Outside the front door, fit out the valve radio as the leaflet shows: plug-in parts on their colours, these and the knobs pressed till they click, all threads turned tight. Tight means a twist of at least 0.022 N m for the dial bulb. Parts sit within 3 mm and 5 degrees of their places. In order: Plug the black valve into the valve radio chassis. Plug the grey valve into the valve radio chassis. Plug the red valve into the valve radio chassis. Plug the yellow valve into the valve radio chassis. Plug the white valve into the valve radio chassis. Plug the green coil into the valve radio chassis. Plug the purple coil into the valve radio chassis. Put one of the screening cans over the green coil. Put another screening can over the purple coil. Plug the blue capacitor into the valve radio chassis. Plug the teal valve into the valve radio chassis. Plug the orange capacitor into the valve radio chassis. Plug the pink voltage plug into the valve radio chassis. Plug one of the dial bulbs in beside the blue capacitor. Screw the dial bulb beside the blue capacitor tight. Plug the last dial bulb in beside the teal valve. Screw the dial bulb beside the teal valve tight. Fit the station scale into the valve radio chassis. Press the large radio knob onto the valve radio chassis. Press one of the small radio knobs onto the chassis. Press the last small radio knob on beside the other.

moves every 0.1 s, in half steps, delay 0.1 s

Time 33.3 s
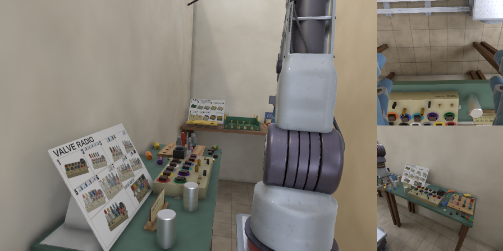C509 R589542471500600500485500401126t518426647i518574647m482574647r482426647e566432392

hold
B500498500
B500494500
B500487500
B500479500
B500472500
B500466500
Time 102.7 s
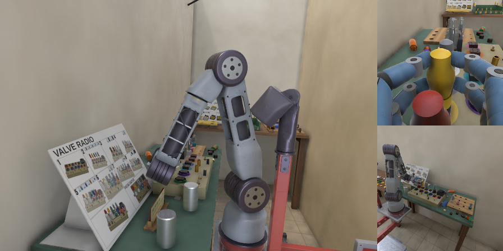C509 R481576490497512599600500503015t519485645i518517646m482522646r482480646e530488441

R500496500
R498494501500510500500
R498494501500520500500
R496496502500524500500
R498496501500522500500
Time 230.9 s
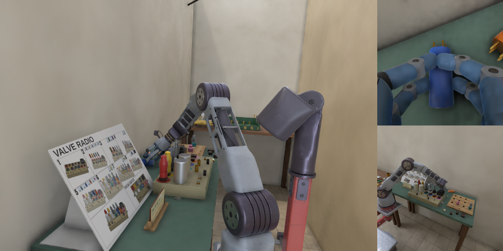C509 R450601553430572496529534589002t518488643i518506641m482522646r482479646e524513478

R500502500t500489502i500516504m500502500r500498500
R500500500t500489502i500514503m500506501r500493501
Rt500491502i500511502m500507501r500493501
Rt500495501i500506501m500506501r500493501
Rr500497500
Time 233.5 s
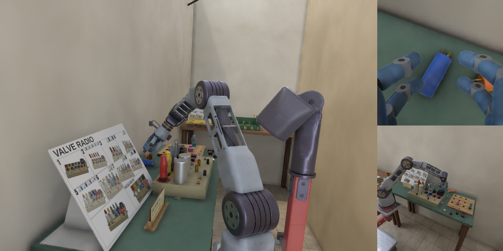C509 R450589553443581491468488594043t518470647i518530647m482530647r482470647e522511476

R501490497538438491500
R502494495538438491500
R505498496536438492500
R505502496534436493500
R503506496533434491500
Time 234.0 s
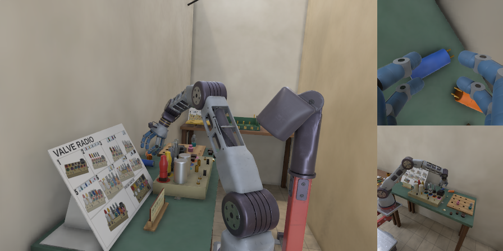C509 R452588552454588490424466555043t518470647i518530647m482530647r482470647e520512475

R500508496533434491500
R500508496532436492500
R501508497531436490500
R501508497529434491500
R499510498528432489500
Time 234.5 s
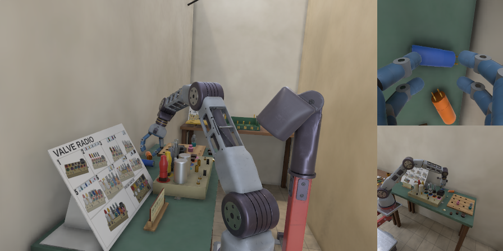C509 R452590551466594492406466493043t518470647i518530647m482530647r482470647e517512474

R501510497526432490500
R499510498525432488500
R499508498524432489500
R499510498523432487500
R499510498523432487500
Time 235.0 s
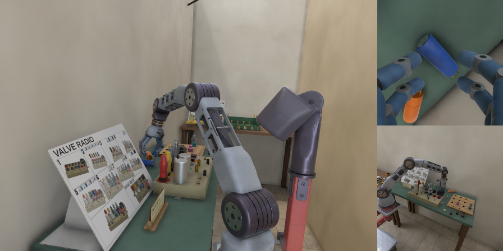C509 R453592551479598497427482434043t518470647i518530647m482530647r482470647e513513473

R496512497520434486500
R499512498517438485500
R500510500513450490500
R499506498510464493500
R500504500505482496500
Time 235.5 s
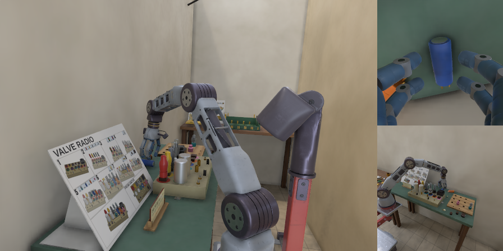C509 R453595551489599503466499406043t518470647i518530647m482530647r482470647e510513472

hold
hold
R500500500
R499504498500500500500
R496518497500498500500
R496534495501498497500
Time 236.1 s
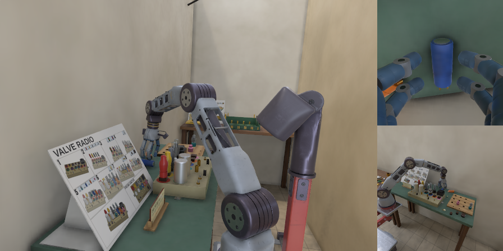C509 R453596551490599503468500405043t518470647i518530647m482530647r482470647e510514472

R497542495
R498540496t500502500i500498500m500498500r500502500
R499528498t500505500i500495500m500495500r500505500
Rt500508500i500491500m500491500r500508500
R500502500t500505500i500495500m500495500r500505500
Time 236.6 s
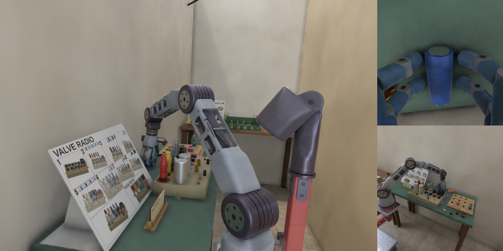C509 R452604550491600504469501405037t518474647i518527647m482527647r482473647e508515473

Rt500505500i500495500m500495500r500505500
Rt500501500i500498500m500498500r500502500
Rt500513495i500481493m500481493r500519493
R500500500t500525488i500464482m500464482r500535482
Rt500533483i500455473m500455473r500545473
hold
Rt500530484r500543475
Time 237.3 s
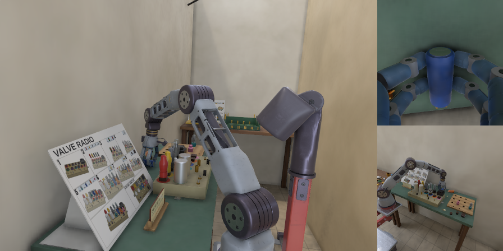C509 R452605550491600504469501405025t518480645i518521646m482521646r482479645e508515473

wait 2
R500478500
R500452500496504502500
R501426502486520507500
R502414504472538511500
R504408505465550514500
